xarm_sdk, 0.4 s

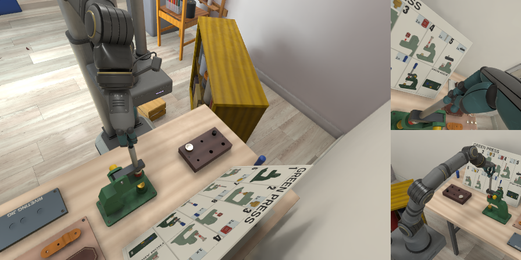R 515 -163 300, 1 -1 -100, 87 -49 1, 0, tips 14 49 99, 21 41 105, 4 37 102. Base. Camera 764 -235 672, -41 44 -80, 61 78 12
arm.set_servo_cartesian([515.1, -163.4, 299.6, 179.2, 0.0, 60.7])
arm.set_gripper_position(0)
arm.move_thumb(13.6, 49.0, 99.4)
arm.move_index(20.6, 40.9, 105.2)
arm.move_middle(4.2, 37.5, 102.2)
base.move(0.0, 0.0, 0.0)

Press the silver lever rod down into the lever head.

arm.set_servo_cartesian([516.4, -164.9, 312.7, 180.0, 0.0, 60.5])
arm.move_thumb(13.1, 43.0, 102.1)
arm.move_index(18.4, 37.5, 104.0)
arm.move_middle(4.9, 40.5, 103.5)
base.move(0.1, -0.1, 0.0)
